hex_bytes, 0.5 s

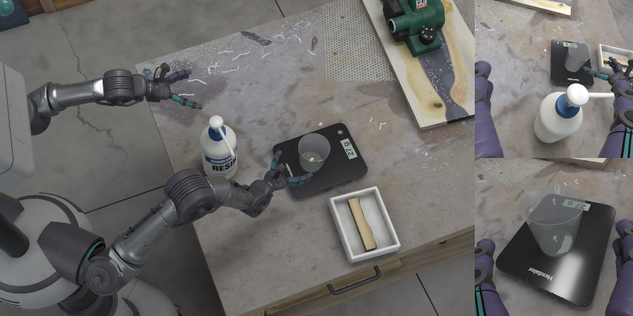R 117 1382 642, 64 34 68, 73 0 -68, 83, tips 0 -49 96, 8 48 97, -8 48 97. L -122 1184 741, 86 45 23, 31 -12 -94, 83, tips 0 50 96, 8 -49 97, -8 -50 97. Camera 1519, -1 90 43, 100 2 0

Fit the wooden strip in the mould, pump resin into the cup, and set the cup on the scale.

9398136A0800800800000800800800800800800800800800800800800800800800006800800800800800800800800800
